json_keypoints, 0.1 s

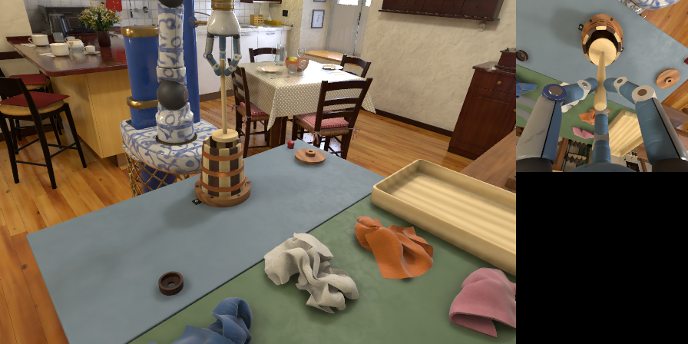R 403 -11 398, 0 -1 -100, 4 100 -1, 9, tips 0 -15 147, 10 5 147, -10 5 147. Base. Camera 1168 -542 598, -65 58 -49, 64 76 4
{"arm": {"points": [402.5, -10.3, 518.5, 402.2, -25.4, 398.5, 403.3, 3.5, 398.4], "thumb": [0.0, -14.7, 146.6], "index": [10.3, 4.9, 146.8], "middle": [-10.3, 4.7, 146.7]}, "base": [0.0, 0.0, 0.000]}

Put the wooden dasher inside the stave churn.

{"arm": {"points": [401.6, -13.2, 512.3, 401.4, -23.7, 392.3, 402.2, -3.7, 392.2], "thumb": [0.0, -9.2, 144.3], "index": [-6.2, -0.3, 138.1], "middle": [5.3, -0.3, 138.0]}}
